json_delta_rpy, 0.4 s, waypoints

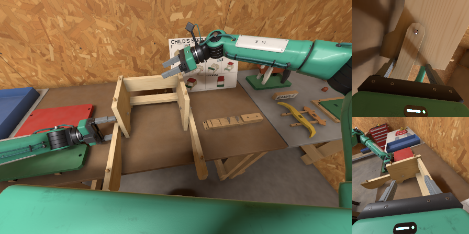R 608 78 255, -10 90 -43, 99 9 -5, 77. L 426 276 89, 36 -93 -5, 16 1 99, 87. Base. Camera 131 7 537, 63 4 -77, 6 -100 0

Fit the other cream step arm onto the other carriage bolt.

{"right": {"position": {"x": -7.1, "y": -47.5, "z": -7.7}, "rotation": {"roll": 8.5, "pitch": -1.1, "yaw": 3.4}, "grip": 0.60}, "left": {"position": {"x": -8.1, "y": 20.9, "z": 2.7}}, "base": {"forward": 0.0, "left": 0.1, "turn_left": 0.0}}
